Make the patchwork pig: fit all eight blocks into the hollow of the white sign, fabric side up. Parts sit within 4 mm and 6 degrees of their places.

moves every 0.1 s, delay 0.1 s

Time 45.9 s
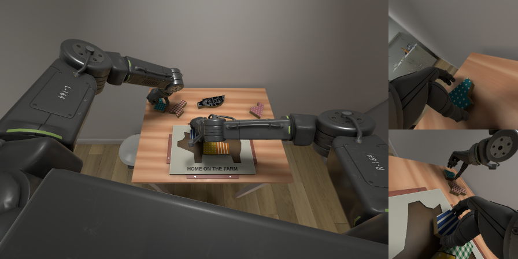C561 R503645328499600500460500592050t512507605i519570605m505569605r492535547l482535543e582577289 L458647372500600500596500472068t513501605i520421605m505420605r492467555l482467550e437558322 E512560

R501507498 L500506499
R501507498 L501507498
R501507498 L501507498
R501506500e497500501 L500506499
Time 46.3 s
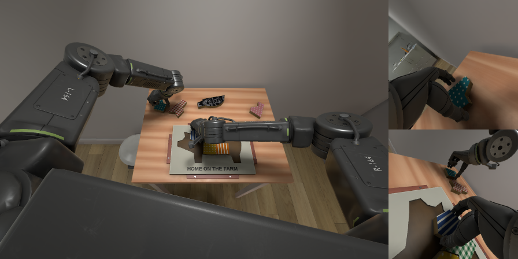C561 R503647328499600500460500592050t512507605i519570605m505569605r492535547l482535543e582578288 L458649372500600500596500472068t513501605i520421605m505420605r492467555l482467550e438560322 E512560

R501505501t502516498r500501500 L500505499
hold
hold
hold
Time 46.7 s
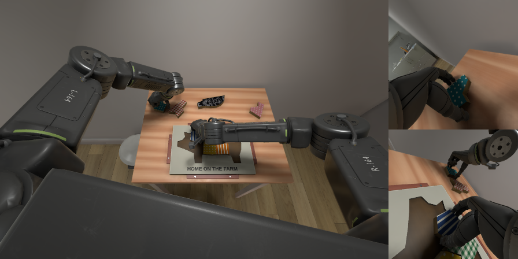C561 R503650328499600500460500592050t513507605i519570605m505569605r492536547l482535543e581578289 L458652372500600500596500472068t513501605i520421605m505420605r492467555l482467550e439562322 E512560

hold
Rt500508500i500496500m500497500 Lt500496500i500505500m500505500
Rt499500500i500499500m500499500
Rt500499500i500501500m500501500 Lt500496500i500505500m500505500
Rt500499500i500502500m500502500 Lt500496500i500505500m500505500
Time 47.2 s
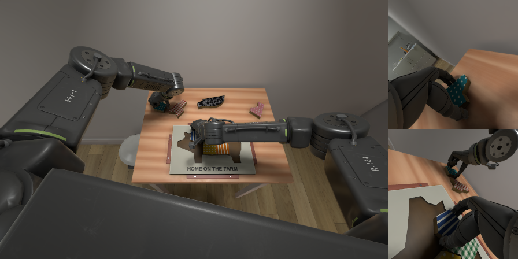C561 R503650328499600500460500592051t513506604i520570605m505569605r492536547l482535543e581578289 L458652372500600500596500472062t513498605i520425605m505424605r492467555l482467550e439562322 E512560

Rt500499500i500503500m500503500 Lt500496500i500505500m500505500
Rt500498500i500503500m500503500 Lt500496500i500505500m500505500
Rt500493500i500508500m500509500r500498502l500499503 Lt500496500i500505500m500505500
Rt500494500r500497503 Lt500501500i500505500m500505500
